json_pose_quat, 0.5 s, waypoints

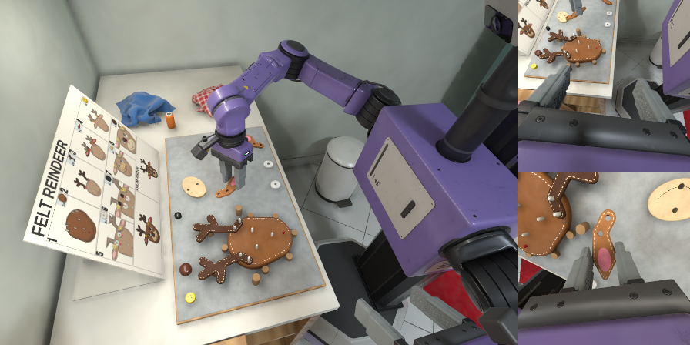R 495 -126 92, -2 17 -98, 68 -72 -14, 35. L 303 254 239, 17 -82 -55, -98 -9 -18, 94. Base. Camera 539 332 661, -15 -63 -76, -98 17 6
{"right": {"position": [0.495, -0.126, 0.092], "rotation": [0.084, -0.928, -0.363, -0.023], "gripper": 0.035}, "left": {"position": [0.303, 0.254, 0.239], "rotation": [0.256, 0.620, -0.626, 0.398], "gripper": 0.094}, "base": [0.000, 0.000, 0.000]}

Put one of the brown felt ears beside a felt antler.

{"right": {"position": [0.489, -0.071, 0.085], "rotation": [0.116, -0.745, -0.649, -0.099], "gripper": 0.001}}
